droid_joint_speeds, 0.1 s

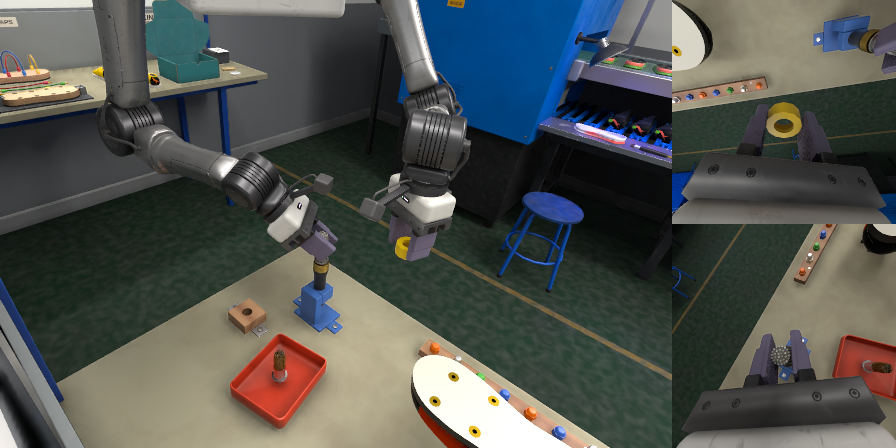R joints -10 8 -26 108 -151 52 -36, 371 -15 998, 44 62 -64, 82 -57 0, 18. L joints 30 11 -43 91 29 -106 134, 486 72 1063, 0 0 -100, -100 1 0, 38. Torso joints 625. Base. Camera 858 -296 1430, -71 43 -56, 47 88 8

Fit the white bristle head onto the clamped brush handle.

[0.00, 0.00, -0.01, -0.08, 0.02, -0.07, -0.04, 0.85, 0.00, 0.00, 0.00, 0.00, 0.00, 0.00, 0.00, 0.66, 0.000, 0.000, 0.000, 0.00]
